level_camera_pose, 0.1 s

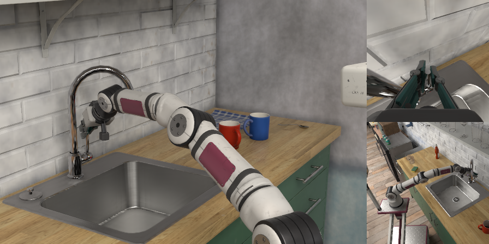R -319 526 1781, -45 59 67, 85 6 52, 10. Camera 1577, 0 27 96, 100 0 0
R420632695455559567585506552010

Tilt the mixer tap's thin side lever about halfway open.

R421632695455559567585507552000
